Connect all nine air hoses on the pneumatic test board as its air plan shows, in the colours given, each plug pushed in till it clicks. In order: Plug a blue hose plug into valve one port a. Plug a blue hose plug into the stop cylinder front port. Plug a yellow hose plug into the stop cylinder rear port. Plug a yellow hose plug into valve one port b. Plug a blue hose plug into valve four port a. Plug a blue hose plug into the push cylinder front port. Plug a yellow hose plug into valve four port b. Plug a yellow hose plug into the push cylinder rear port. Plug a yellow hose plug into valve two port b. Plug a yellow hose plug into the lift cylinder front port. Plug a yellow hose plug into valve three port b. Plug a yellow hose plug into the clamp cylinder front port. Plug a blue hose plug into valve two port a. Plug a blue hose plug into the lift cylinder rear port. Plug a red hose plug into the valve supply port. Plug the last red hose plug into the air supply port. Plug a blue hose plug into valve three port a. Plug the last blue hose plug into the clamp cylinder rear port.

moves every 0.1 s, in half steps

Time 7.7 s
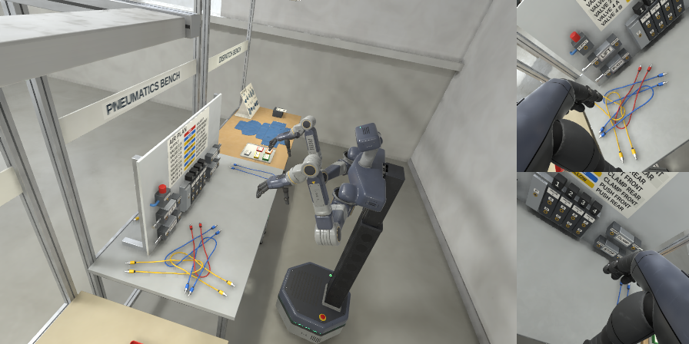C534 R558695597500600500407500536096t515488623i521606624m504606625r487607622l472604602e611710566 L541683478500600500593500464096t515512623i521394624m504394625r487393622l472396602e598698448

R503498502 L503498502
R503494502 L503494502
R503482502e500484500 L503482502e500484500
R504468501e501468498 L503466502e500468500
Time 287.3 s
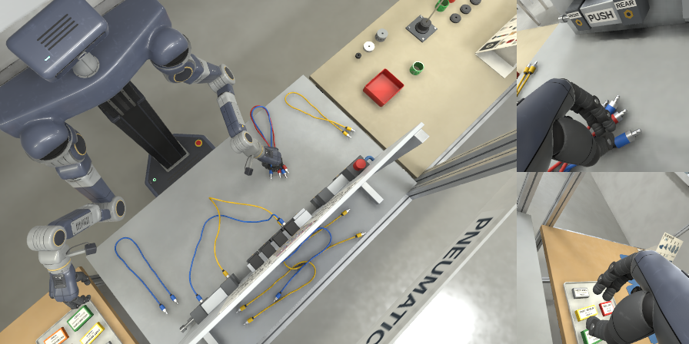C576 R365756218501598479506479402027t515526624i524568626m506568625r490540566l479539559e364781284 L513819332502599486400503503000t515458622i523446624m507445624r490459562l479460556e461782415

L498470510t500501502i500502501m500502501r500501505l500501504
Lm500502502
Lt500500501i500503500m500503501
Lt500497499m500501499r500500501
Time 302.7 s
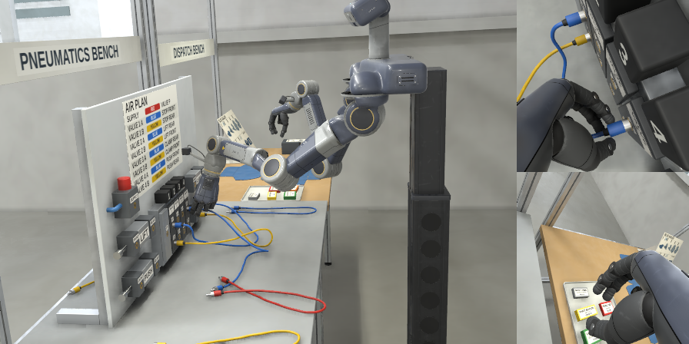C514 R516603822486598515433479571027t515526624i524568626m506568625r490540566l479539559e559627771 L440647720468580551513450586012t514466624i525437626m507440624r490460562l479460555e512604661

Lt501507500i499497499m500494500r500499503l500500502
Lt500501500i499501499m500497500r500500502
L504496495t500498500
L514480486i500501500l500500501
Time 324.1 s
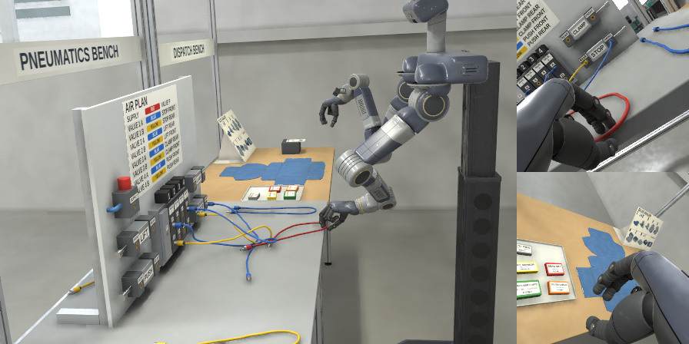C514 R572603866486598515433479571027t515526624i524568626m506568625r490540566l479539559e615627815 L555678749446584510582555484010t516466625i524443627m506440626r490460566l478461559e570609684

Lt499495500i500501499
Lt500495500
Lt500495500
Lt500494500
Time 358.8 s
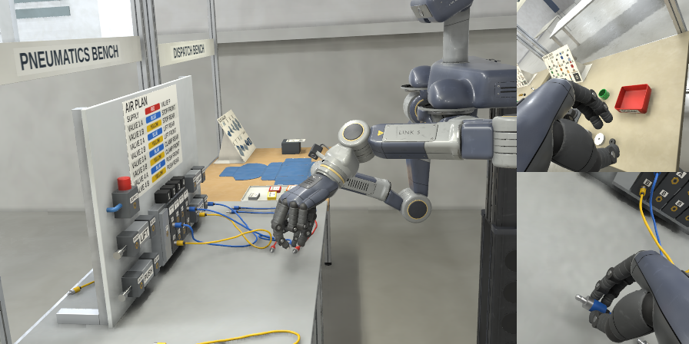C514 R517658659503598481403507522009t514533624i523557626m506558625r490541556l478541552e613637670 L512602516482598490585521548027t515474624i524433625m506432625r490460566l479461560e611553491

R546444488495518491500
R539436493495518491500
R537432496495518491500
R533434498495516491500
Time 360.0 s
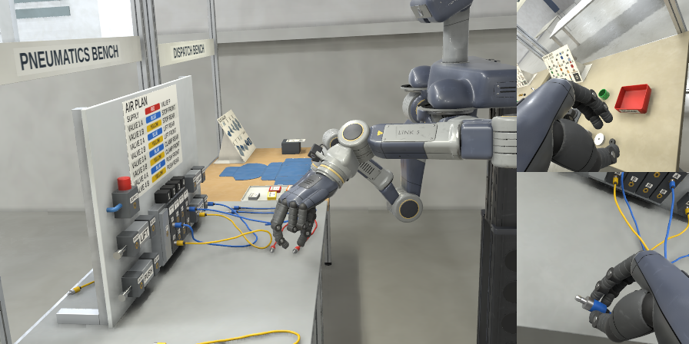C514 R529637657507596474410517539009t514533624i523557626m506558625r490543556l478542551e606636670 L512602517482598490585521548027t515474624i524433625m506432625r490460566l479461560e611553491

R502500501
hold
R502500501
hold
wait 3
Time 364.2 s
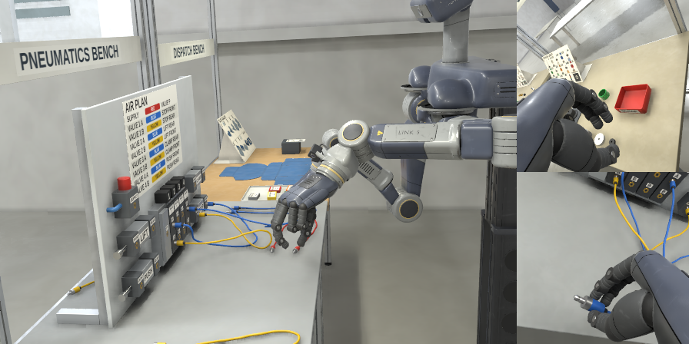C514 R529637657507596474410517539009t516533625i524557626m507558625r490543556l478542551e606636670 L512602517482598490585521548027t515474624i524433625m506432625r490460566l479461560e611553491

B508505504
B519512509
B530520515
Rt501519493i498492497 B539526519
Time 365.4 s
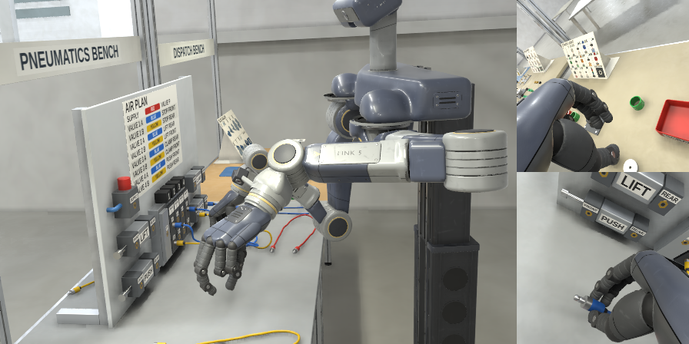C514 R472638611512596476404517524009t515533625i524557626m507558625r490543556l478542551e547636638 L478603470484598487576520562027t515474624i524433625m506432625r490460566l479461560e582553462

B513508506
hold
hold
hold
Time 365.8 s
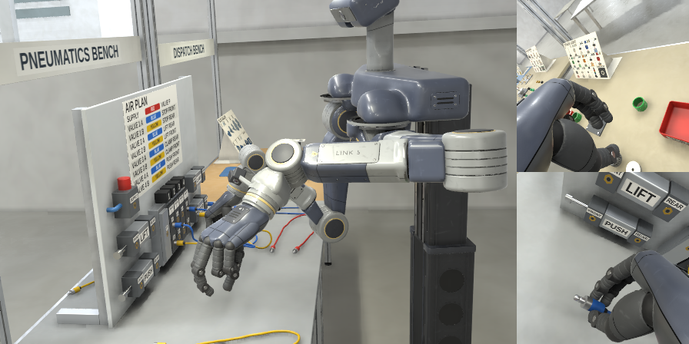C514 R471637610511596476404517523009t515533625i524557626m507558625r490543556l478542551e544636636 L479602469483598487576521562027t515474624i524433625m506432625r490460566l479461560e580553460

hold
hold
hold
hold
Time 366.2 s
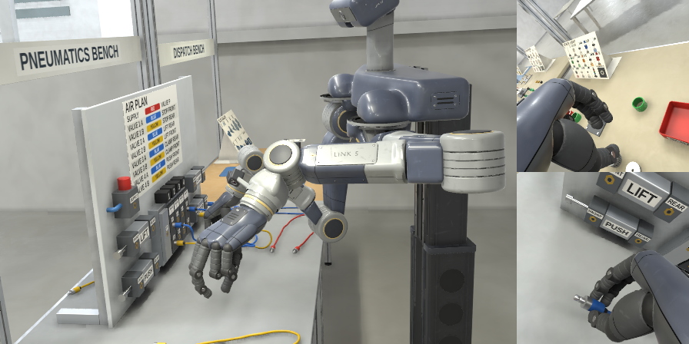C514 R470638609512596476404517523009t515533625i524557626m507558625r490543556l478542551e543636636 L477603468484598487576521562027t515474624i524433625m506432625r490460566l479461560e579553460

hold
hold
hold
hold
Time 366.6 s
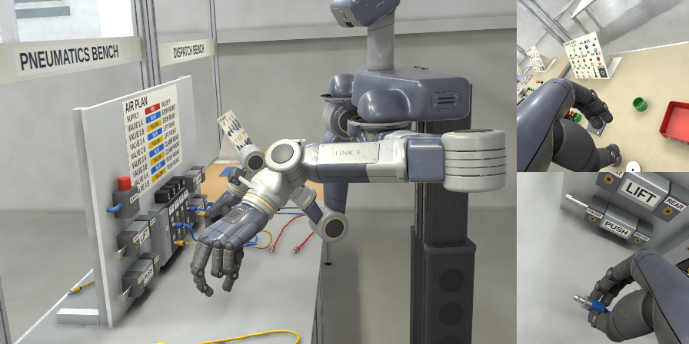C514 R470637610511596476404517523009t515533625i524557626m507558625r490543556l478542551e544636636 L478602469484598487576521562027t515474624i524433625m506432625r490460566l479461560e579553460

R491506498499514502500
R483514496496528502500
R481518495496532502500
R483518496496532502500
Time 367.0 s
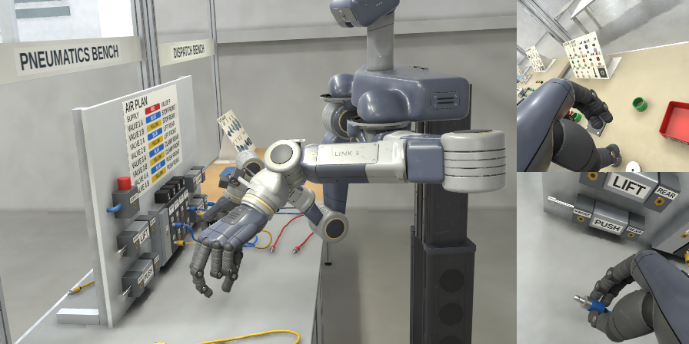C514 R466641608505596472410517541009t515533625i524557626m507559625r490543556l478542551e544636635 L478603468484598487576521562027t515474624i524433625m506432625r490460566l479461560e579553460

R483516496496532502500
R481516495496534502500
R481518495496534502500
R481518495497532503500
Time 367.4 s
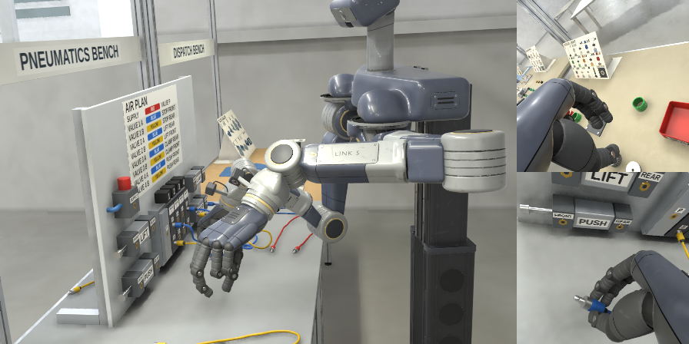C514 R461645607497595469423518562009t515533625i524557626m507559625r490543556l478542551e542636634 L478602468484598487576521562027t515474624i524433625m506432625r490460566l479461560e579553460

R482516493497532503500
R482516493497532503500
R481516495496532505500
R481516495496534505500
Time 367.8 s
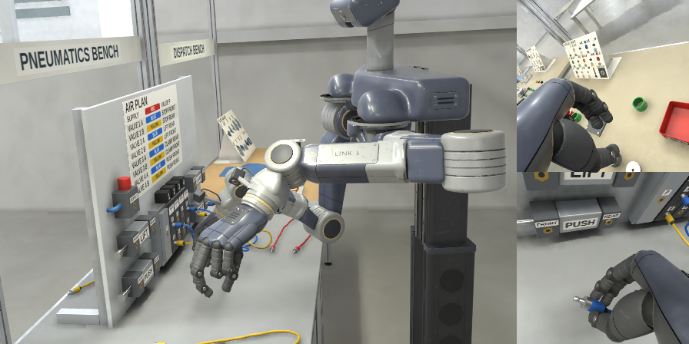C514 R456648605486594469440517578009t515534624i524557626m507559625r490543556l478542551e540636632 L478602468484598487576521562027t515474624i524433625m506432625r490460566l479461560e579553460

R482516493497534503500
R482518493497532503500
R482518493497532503500
R481516495497532503500
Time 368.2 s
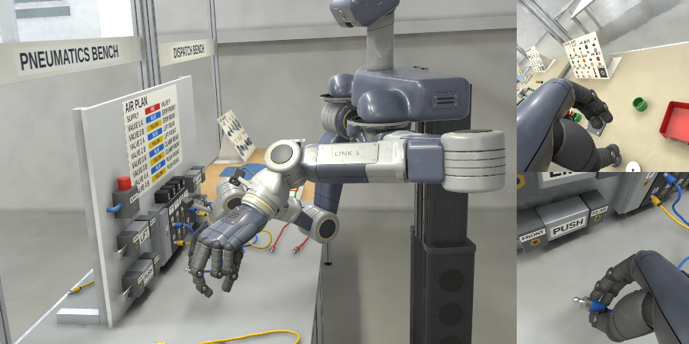C514 R452652603477593472461517590009t514534624i524557626m507559625r490543556l478542551e536634630 L478602468484598487576521562027t515474624i524433625m506432625r490460566l479461560e579553460

R481516495499532504500
R482516493499534504500m499489495
R481516492499534504500
R479518494499532504500
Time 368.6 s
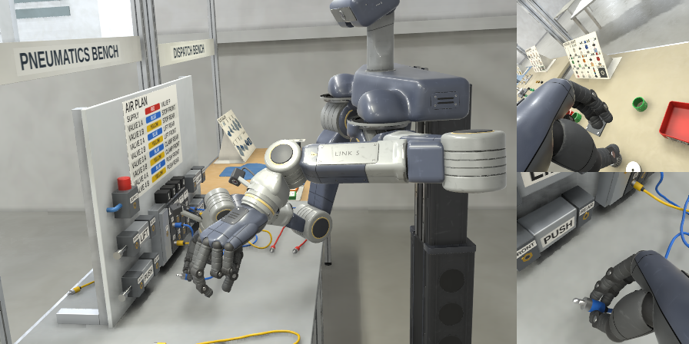C514 R447656602469592478482517597009t514534624i524557626m507559625r490543556l478542551e531632625 L478602469484598487576521562027t515474624i524433625m506432625r490460566l479461560e579553460

R477518494499532504500
R470520496499532504500
R457522499499530504500t504519493m499488494
R446524503499528504500
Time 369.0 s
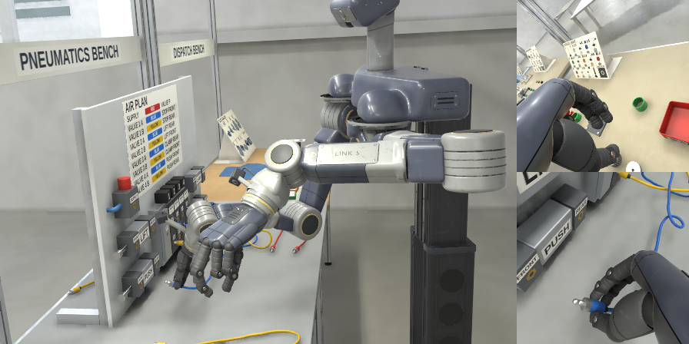C514 R438661601461591487507517598009t514534624i524557626m506559625r490543556l478542551e523628620 L478602468484598487576521562027t515474624i524433625m506432625r490460566l479461560e579553460

R447520505499520502500
R458516507499512502500t505522492i498491497m499487494
R478508508t504525490i497487495m499488495
Rt504526490
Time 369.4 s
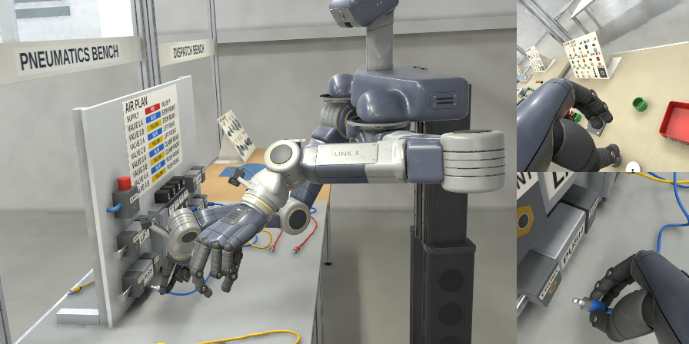C514 R430665602459591490515517597008t514534624i524557626m506559625r490543556l478542551e516622617 L478603468484598487576521562027t515474624i524433625m506432625r490460566l479461560e579553460

Rt503523491i498488495m500489495
Rt503518494i498490496m500491496
Rm500490496
hold
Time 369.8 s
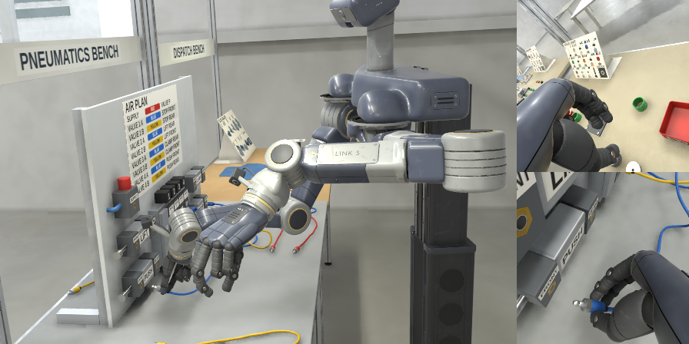C514 R430664602459591490514518597008t513534624i524556625m506560625r490543556l478542551e516622617 L478602468484598487576521562027t515474624i524433625m506432625r490460566l479461560e580553460

hold
R485494509499498489500
R466490519496496476500
R465490518495498481500t504521492i498489496m499489495
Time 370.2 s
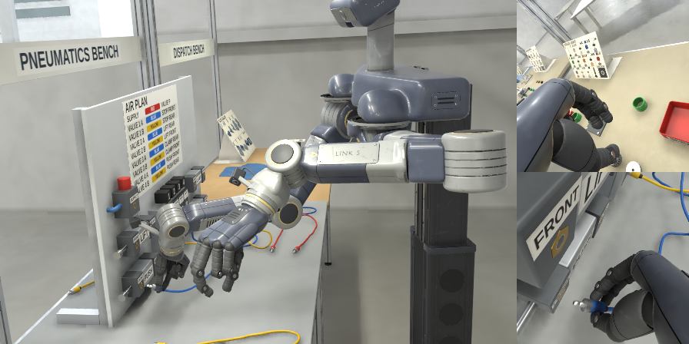C514 R425663605469594488515517597009t513534624i524556625m506560626r490543556l478542551e510618616 L478602468484598487576521562027t515474624i524433625m506432625r490460566l479461560e579553460

R476496511t504519494i498490497m499490496
R485498503
R489494501
Rm500489495
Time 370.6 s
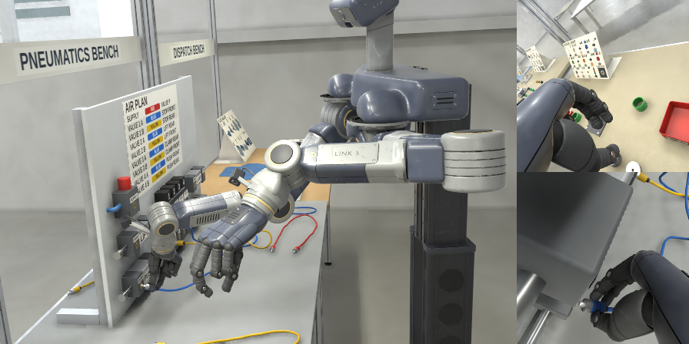C514 R422663605471595487515518597008t512534624i524556626m506560626r490543556l478542551e505613615 L478602468484598487576521562027t515474624i524433625m506432625r490460566l479461560e580553460

Rt505521493i498489496m500488495
Rt505523491i497487495m500487494
Rt505526490i497486494m499486494
Rt505527489m499485493
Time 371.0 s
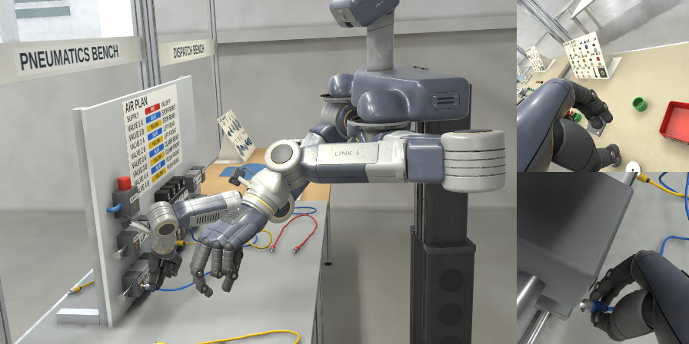C514 R422663605471595487515518597008t512535624i524556626m506560626r490543556l478542551e505613615 L478602469484598487576521562027t515474624i524433625m506432625r490460566l479461560e579553460

hold
R500494497i497486494
R499492494
R498488493
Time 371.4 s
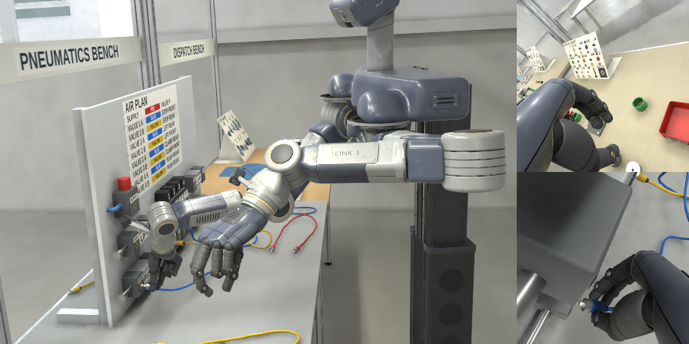C514 R422663605471595488515517597008t512535624i525556626m506560626r490543556l478542551e505612615 L478602469484598487576521562027t515474624i524433625m506432625r490460566l479461560e580553460

R498486493
R494486492
R491484492
R482484493
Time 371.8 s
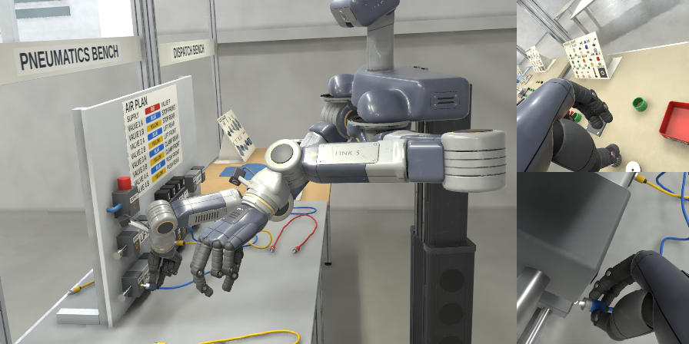C514 R422662604472595488516517597007t513536624i525557626m505560626r490543556l478542551e504611614 L478602469484598487576521562027t515474624i524433625m506432625r490460566l479461560e580553460

R474486494
R473486496
hold
hold
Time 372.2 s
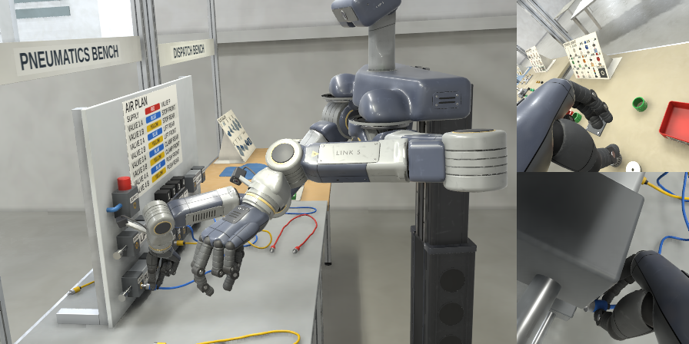C514 R421663605473596488517517597007t509538623i525557626m505563627r490543556l478542551e502609613 L478602469483598487576521562027t515474624i524433625m506432625r490460566l479461560e579553460

hold
hold
R486484489
R509484486
